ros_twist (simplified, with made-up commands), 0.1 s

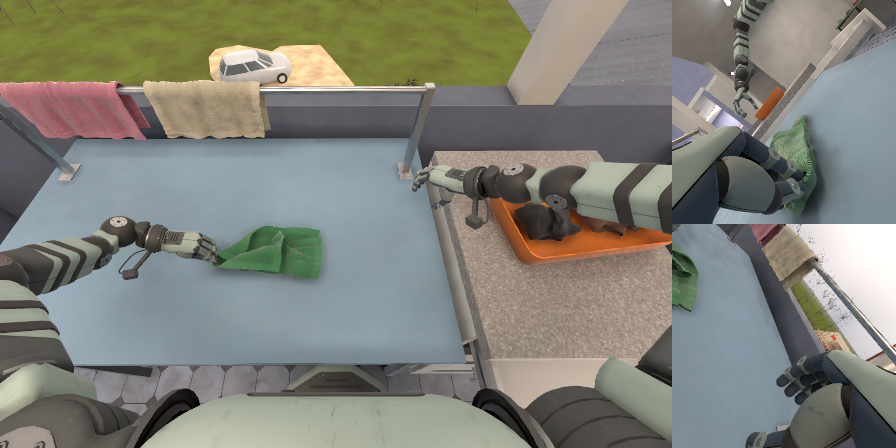R 538 -214 951, 17 18 -97, 69 68 25, 49, tips 13 9 104, 18 70 105, 3 70 105, -11 71 102. L 432 312 832, 0 -48 -88, 1 88 -48, 0, tips 13 -33 105, 19 -44 106, 4 -37 104, -11 -38 102. Base. Head 0 57. Camera 124 1 1476, 54 0 -84, 0 -100 0

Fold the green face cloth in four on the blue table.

right_twist: {linear: {x: 0.000, y: 0.000, z: 0.000}, angular: {x: 0.00, y: 0.00, z: 0.00}}
right_gripper: {position: 0.050}
right_thumb: {thumb_x: 0.000, thumb_y: 0.000, thumb_z: 0.000}
right_index: {index_x: 0.000, index_y: 0.000, index_z: 0.000}
right_middle: {middle_x: 0.000, middle_y: 0.000, middle_z: 0.000}
right_ring: {ring_x: 0.000, ring_y: 0.000, ring_z: 0.000}
left_twist: {linear: {x: 0.000, y: 0.000, z: 0.000}, angular: {x: 0.00, y: 0.00, z: 0.00}}
left_gripper: {position: 0.000}
left_thumb: {thumb_x: 0.000, thumb_y: 0.000, thumb_z: 0.000}
left_index: {index_x: 0.000, index_y: 0.000, index_z: 0.000}
left_middle: {middle_x: 0.000, middle_y: 0.000, middle_z: 0.000}
left_ring: {ring_x: 0.000, ring_y: 0.000, ring_z: 0.000}
cmd_vel: {linear: {x: 0.000, y: 0.000}, angular: {z: 0.00}}
head: {pan: 0.00, tilt: 0.00}
